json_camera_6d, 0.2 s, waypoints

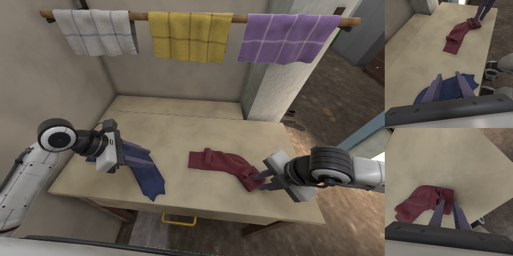R 244 196 521, -14 47 87, 51 79 -34, 27. L -159 109 515, 52 37 77, 41 69 -60, 44. Base. Head 6 49. Camera 1337, 0 -66 -75
{"right": {"position": [0.244, 0.196, 0.521], "rotation": [0.847, -0.400, 0.350, 0.512, 0.789, -0.339], "gripper": 0.027}, "left": {"position": [-0.159, 0.109, 0.515], "rotation": [0.749, -0.628, -0.211, 0.406, 0.686, -0.604], "gripper": 0.044}, "base": [0.000, 0.000, 0.000], "head": [0.099, 0.850]}

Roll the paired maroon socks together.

{"right": {"position": [0.243, 0.200, 0.530], "rotation": [0.848, -0.399, 0.348, 0.512, 0.788, -0.342], "gripper": 0.027}, "left": {"position": [-0.159, 0.109, 0.515], "rotation": [0.749, -0.628, -0.211, 0.405, 0.686, -0.604], "gripper": 0.044}, "base": [0.000, 0.000, 0.000], "head": [0.099, 0.849]}
